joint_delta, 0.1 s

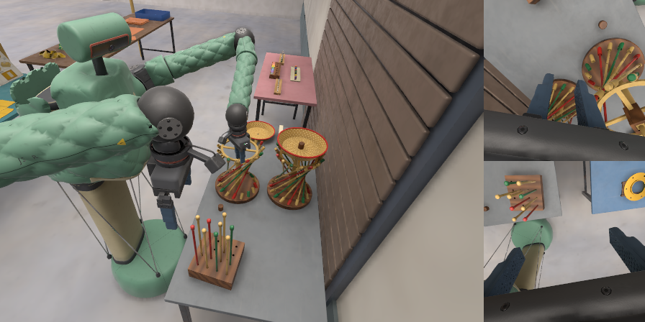R joints 19 117 2 117 123 -97 25, 496 -551 1446, 0 0 -100, 0 -100 0, 110. L joints 110 25 -107 122 -86 72 128, 601 -56 1157, 12 -4 -99, -55 83 -10, 29. Torso joints 783. Base. Camera 631 -890 1868, -2 75 -66, 100 8 5

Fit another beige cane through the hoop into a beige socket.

R500500500501500501501500 L507422504470501520549500 B500500500
